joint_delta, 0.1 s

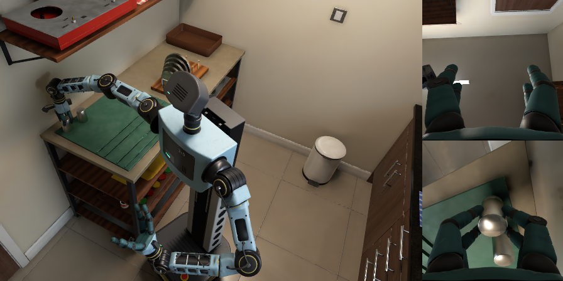R joints 61 86 -85 40 -72 73 -139, 286 -749 917, 0 0 -100, 0 -100 0, 28, tips 19 -22 131, 19 22 131, -19 22 131, -19 -23 131. L joints 16 51 -48 112 37 69 -71, 412 132 1190, 23 -45 86, 90 43 -2, 112, tips 19 66 131, 19 -66 131, -19 -66 131, -19 66 131. Torso joints 748. Base. Camera 625 627 2128, -51 -47 -72, -74 66 10

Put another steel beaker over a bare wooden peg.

R522520518525469527512485t500510497i500485495m500483494r500515495 Lt500500500i500500500m500500500r500500500
